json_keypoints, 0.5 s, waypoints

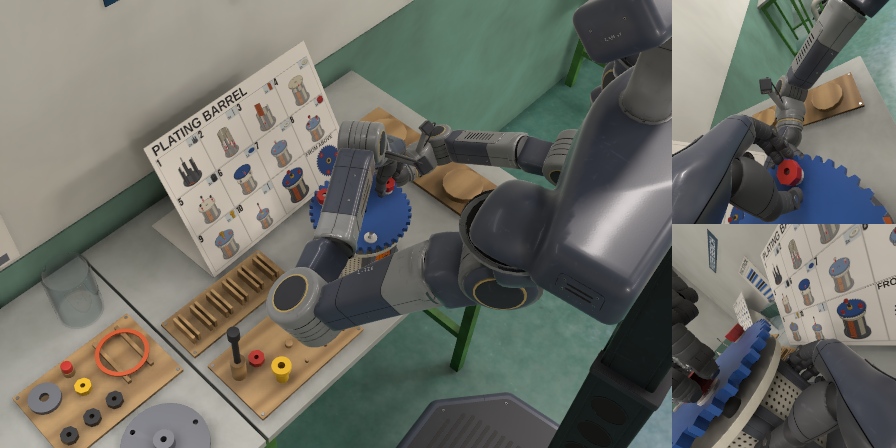R 456 -34 85, -39 91 -14, 92 39 0, 87, tips 15 -8 124, 21 94 126, 4 94 126, -13 94 122, -28 91 108. L 422 -52 182, 0 1 -100, -24 97 1, 35, tips 15 -22 124, 24 -71 126, 6 -72 126, -10 -40 66, -22 -39 59. Base. Camera -102 819 1331, 37 -50 -78, -79 -61 2
{"right": {"points": [502.9, -143.6, 102.0, 407.2, -55.3, 85.0, 505.2, -13.4, 85.0], "thumb": [14.9, -7.8, 124.3], "index": [20.6, 93.7, 125.8], "middle": [4.1, 93.9, 126.3], "ring": [-12.7, 93.7, 121.7], "little": [-28.0, 91.5, 108.4]}, "left": {"points": [421.9, -53.3, 302.1, 415.4, -25.9, 182.3, 428.4, -79.1, 181.9], "thumb": [14.9, -21.7, 124.5], "index": [23.5, -71.3, 125.8], "middle": [5.9, -71.7, 125.6], "ring": [-9.6, -40.4, 66.0], "little": [-21.6, -39.2, 59.2]}, "base": [0.0, 0.0, 0.000]}

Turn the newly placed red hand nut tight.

{"right": {"points": [503.0, -143.5, 102.0, 414.1, -52.3, 85.1, 498.4, -16.2, 84.9], "thumb": [15.5, 20.6, 127.4], "index": [19.8, 75.7, 126.4], "middle": [4.1, 86.5, 125.0], "ring": [-12.4, 89.7, 122.0], "little": [-28.0, 91.8, 108.9]}, "left": {"points": [422.2, -54.7, 302.0, 396.4, -45.3, 182.0, 448.2, -63.5, 182.0], "thumb": [14.7, -21.3, 124.4], "index": [23.5, -71.2, 125.8], "middle": [5.9, -71.8, 125.6], "ring": [-10.0, -40.4, 65.6], "little": [-21.4, -39.2, 59.2]}, "base": [-0.2, 0.2, 0.000]}
